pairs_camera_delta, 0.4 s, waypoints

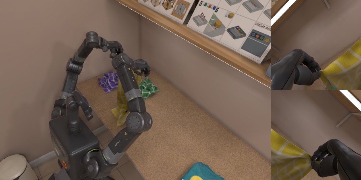R 33 -92 1249, 21 61 77, 70 -64 32, 0, tips 17 44 122, 21 59 125, 4 59 125, -12 55 122, -28 57 109. L -102 -209 1376, 24 63 74, -80 56 -21, 0, tips 15 -43 124, 21 -56 126, 4 -55 125, -13 -49 121, -28 -52 109. Base. Camera 1239, -2 -75 -66

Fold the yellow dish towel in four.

R: position x=+44 y=+20 z=-59 rotation rx=+1.1 ry=+0.7 rz=-0.9 thumb thumb_x=+0 thumb_y=+9 thumb_z=-3 index index_x=+0 index_y=-9 index_z=-3 middle middle_x=+0 middle_y=-2 middle_z=-1 ring ring_x=+0 ring_y=+0 ring_z=+0 little little_x=+0 little_y=+0 little_z=+0 | L: position x=+42 y=+20 z=-54 rotation rx=+0.9 ry=+0.8 rz=-0.9 thumb thumb_x=+1 thumb_y=-4 thumb_z=-1 index index_x=+0 index_y=+5 index_z=-2 middle middle_x=+0 middle_y=+0 middle_z=+0 ring ring_x=+0 ring_y=-1 ring_z=+0 little little_x=+0 little_y=+0 little_z=+0
